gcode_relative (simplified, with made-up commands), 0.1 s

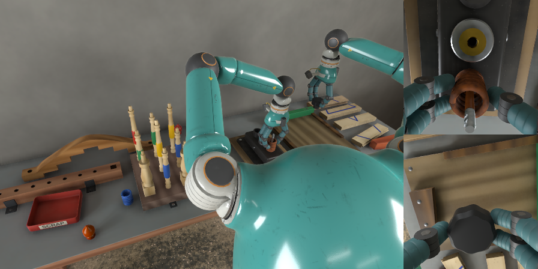R 551 -263 206, 0 0 -100, 99 12 0, 37, tips 0 -28 145, 12 27 146, -12 27 146. L 453 -61 97, 1 0 -100, 24 -97 1, 31, tips 0 24 146, 12 -23 147, -12 -24 146. Base. Camera -301 307 742, 79 -10 -61, -13 -99 0

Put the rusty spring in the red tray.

T1 G91 G1 X0.0 Y0.0 Z0.0 A0.0 B0.0 C0.0 S22.9
T2 G91 G1 X0.0 Y0.0 Z0.0 A0.0 B0.0 C0.0 S14.2
T2 M100 (thumb) 0.0 -6.2 -2.6
T2 M100 (index) 0.0 4.5 -1.8
T2 M100 (middle) 0.0 4.5 -1.8
